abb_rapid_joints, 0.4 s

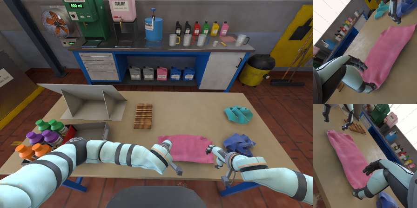R joints 0 74 -43 138 30 -62 75, 281 -262 926, 0 -1 -100, 96 28 0, 52, tips 13 7 104, 18 72 105, 3 73 105. L joints 46 19 -79 115 45 -110 114, 310 -49 926, 0 1 -100, -95 32 0, 45, tips 13 -13 104, 18 -69 106, 3 -71 105. Torso joints 372. Base. Head 0 45. Camera 84 -2 1504, 69 0 -72, 0 -100 0
T_ROB_R: MoveAbsJ [0.5,74.3,-43.0,138.3,30.2,-61.6,74.9], vmax, fine, tool0;
T_ROB_R: g_MoveTo 52.3;
T_ROB_R: Set_thumb [12.6,7.5,104.4];
T_ROB_R: Set_index [17.5,71.7,105.2];
T_ROB_R: Set_middle [3.3,73.1,105.0];
T_ROB_L: MoveAbsJ [46.3,18.7,-79.5,114.6,45.3,-109.6,114.3], vmax, fine, tool0;
T_ROB_L: g_MoveTo 44.5;
T_ROB_L: Set_thumb [12.9,-12.8,104.4];
T_ROB_L: Set_index [17.9,-68.6,105.5];
T_ROB_L: Set_middle [3.2,-71.3,105.2];
Set_torso [372.0];
Set_base [0.0,0.0,0.0];
Set_head [0.1,45.0];

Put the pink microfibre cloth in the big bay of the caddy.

T_ROB_R: MoveAbsJ [8.6,77.6,-48.8,135.6,36.4,-49.5,58.2], vmax, fine, tool0;
T_ROB_R: g_MoveTo 48.1;
T_ROB_R: Set_thumb [12.6,8.9,104.4];
T_ROB_R: Set_index [17.5,70.3,105.2];
T_ROB_R: Set_middle [3.4,70.4,105.0];
T_ROB_L: MoveAbsJ [55.1,21.3,-81.2,108.7,45.4,-87.1,95.2], vmax, fine, tool0;
T_ROB_L: g_MoveTo 47.5;
T_ROB_L: Set_thumb [12.9,-8.7,104.4];
T_ROB_L: Set_index [17.9,-69.6,105.4];
T_ROB_L: Set_middle [3.2,-69.9,105.1];
Set_base [0.0,0.1,0.0];
